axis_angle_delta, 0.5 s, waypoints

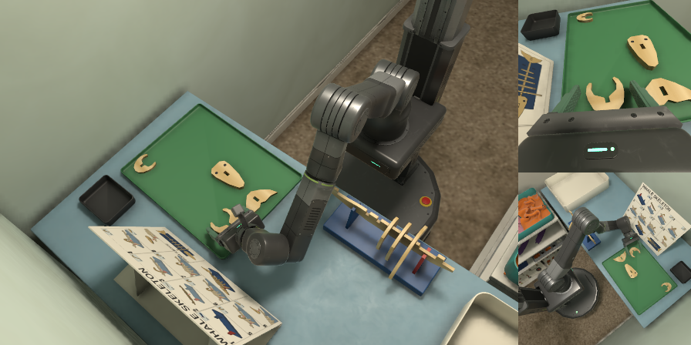R 639 -137 29, -12 -82 -56, -99 14 0, 92. Base. Camera 951 363 1185, -36 -39 -85, -65 75 -7

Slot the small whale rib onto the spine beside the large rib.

position: 0.0 -0.1 -0.9; rotation: 0.34 -0.84 0.43 0.1
base: 0.0 0.0 0.0
